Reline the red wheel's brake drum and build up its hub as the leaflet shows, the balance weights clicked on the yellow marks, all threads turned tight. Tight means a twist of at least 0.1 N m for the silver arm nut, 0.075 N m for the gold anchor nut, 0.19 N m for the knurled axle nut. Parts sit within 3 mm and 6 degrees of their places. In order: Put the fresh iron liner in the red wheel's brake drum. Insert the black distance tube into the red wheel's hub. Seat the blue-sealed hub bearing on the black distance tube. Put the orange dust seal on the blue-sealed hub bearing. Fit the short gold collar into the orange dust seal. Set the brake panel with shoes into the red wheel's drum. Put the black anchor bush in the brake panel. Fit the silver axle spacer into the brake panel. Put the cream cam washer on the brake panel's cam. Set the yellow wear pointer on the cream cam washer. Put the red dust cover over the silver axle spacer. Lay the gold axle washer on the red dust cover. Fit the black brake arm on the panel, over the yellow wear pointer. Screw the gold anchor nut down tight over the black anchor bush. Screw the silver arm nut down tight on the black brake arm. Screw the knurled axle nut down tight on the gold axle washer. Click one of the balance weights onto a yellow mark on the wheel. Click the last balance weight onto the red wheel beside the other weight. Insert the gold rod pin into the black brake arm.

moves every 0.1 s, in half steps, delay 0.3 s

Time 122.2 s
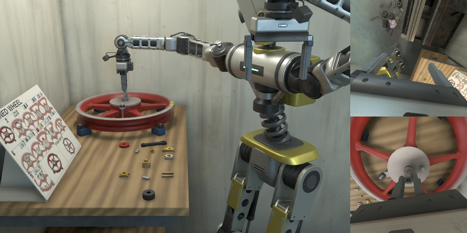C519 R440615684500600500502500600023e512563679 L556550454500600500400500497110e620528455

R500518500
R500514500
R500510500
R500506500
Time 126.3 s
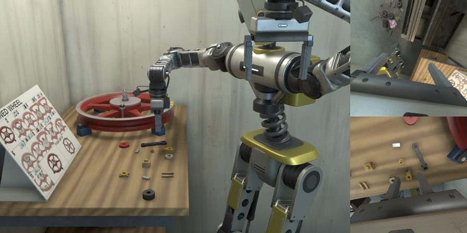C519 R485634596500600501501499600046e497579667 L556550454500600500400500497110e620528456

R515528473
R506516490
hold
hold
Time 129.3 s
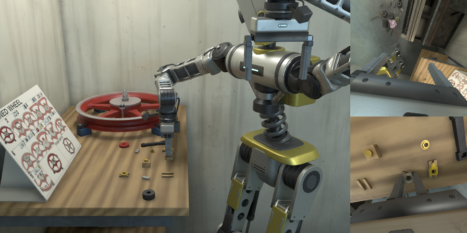C519 R493649580500600500501500600027e490593652 L556550454500600500400500497110e620529456

R457462590
R459466591
R457468593
R457468593502500501500
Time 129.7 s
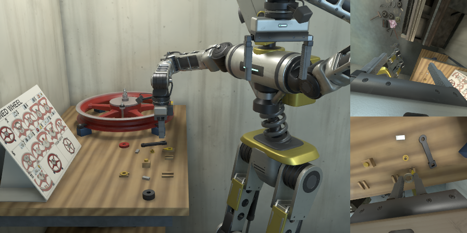C519 R485637596500600500501500600027e497579667 L556550454500600500400500497110e620529456

R457468593
R456468591
R456468591
R457468593e538476514
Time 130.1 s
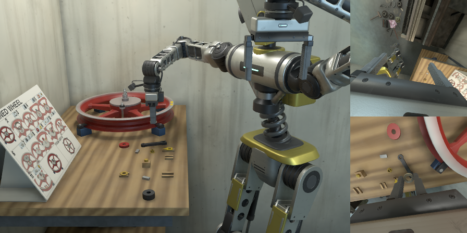C519 R476630616500600500501500600027e511564679 L556550454500600500400500497110e620529456

R457468593e532484512
R457470593e519490506
R457470593
R457468593
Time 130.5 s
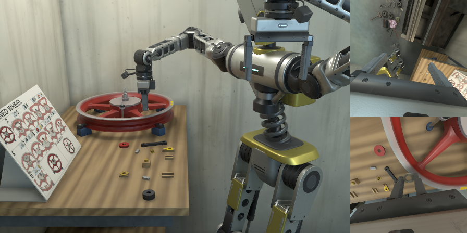C519 R468624634500600500501500600027e521556683 L556550454500600500400500497110e620529456

R457468593
R457470593
R456472591
R455474593
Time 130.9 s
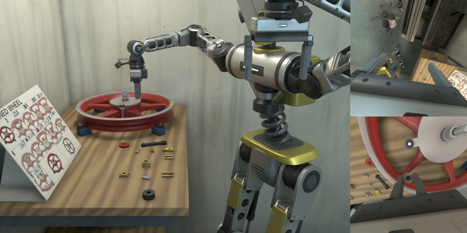C519 R457616657500600500501500600027e524554684 L556550454500600500400500497110e620529455

R455482593
R456494591
R465522578
R475548557
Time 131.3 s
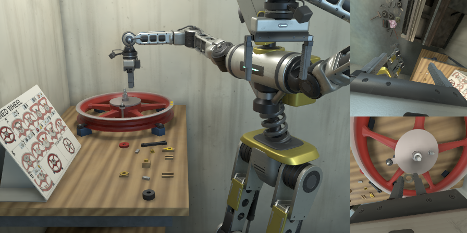C519 R449610675500600499501501600027e520556683 L556550454500600500400500497110e620529455

R485548530
R493538508
R497524500
R498512499
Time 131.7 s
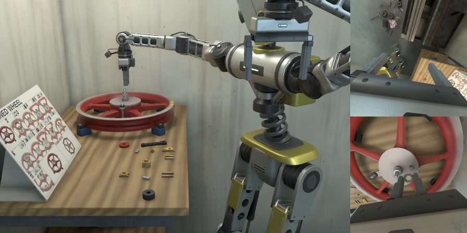C519 R441613695500600499501501600027e510563679 L556550454500600500400500497110e620529455

R500506500
R500504500
hold
hold
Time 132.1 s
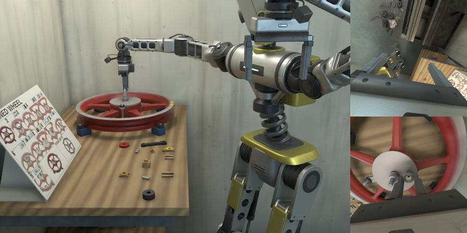C519 R440619696500600500501500600027e510564678 L556550454500600500400500497110e620529455

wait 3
R501502498
R501504498
R503504500
R503504500
